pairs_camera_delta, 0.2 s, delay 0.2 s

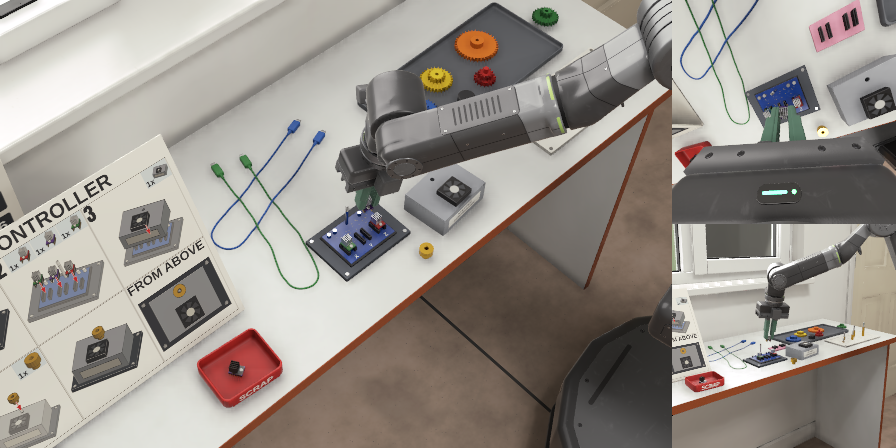R 47 -38 1460, -14 51 85, 91 -26 31, 11. Camera 1980, 0 -60 -80

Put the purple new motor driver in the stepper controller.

position x=-5 y=+35 z=+24 rotation rx=+2.5 ry=-7.2 rz=-17.3 grip=-11
